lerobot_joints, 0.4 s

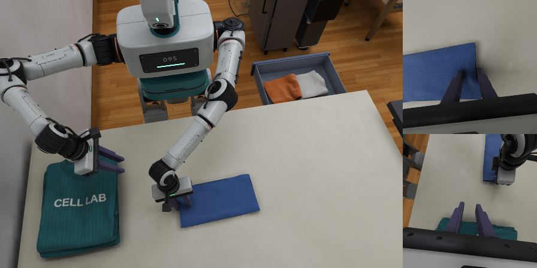R joints 126 55 -116 96 -50 78 -56, 462 -216 991, 0 42 -91, 100 1 0, 30. L joints 99 -15 -121 42 -72 76 56, 586 -31 818, 17 15 -97, 5 -99 -15, 36. Torso joints 278. Base. Camera 842 17 1871, -46 5 -89, 15 99 -2
{"right_j1.pos": 125.8, "right_j2.pos": 55.2, "right_j3.pos": -116.4, "right_j4.pos": 95.5, "right_j5.pos": -49.6, "right_j6.pos": 77.9, "right_j7.pos": -56.4, "right_grip.pos": 24, "left_j1.pos": 98.6, "left_j2.pos": -15.0, "left_j3.pos": -121.1, "left_j4.pos": 42.1, "left_j5.pos": -72.4, "left_j6.pos": 76.1, "left_j7.pos": 56.1, "left_grip.pos": 28, "t1.pos": 278.5, "forward.pos": 0.0, "left.pos": 0.0, "turn_left.pos": 0.0}

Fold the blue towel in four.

{"right_j1.pos": 125.7, "right_j2.pos": 55.1, "right_j3.pos": -116.4, "right_j4.pos": 95.3, "right_j5.pos": -49.5, "right_j6.pos": 77.9, "right_j7.pos": -56.5, "right_grip.pos": 23, "left_j1.pos": 98.4, "left_j2.pos": -14.4, "left_j3.pos": -121.5, "left_j4.pos": 42.6, "left_j5.pos": -72.7, "left_j6.pos": 76.2, "left_j7.pos": 56.1, "left_grip.pos": 17, "t1.pos": 278.3, "forward.pos": 0.0, "left.pos": 0.1, "turn_left.pos": 0.0}
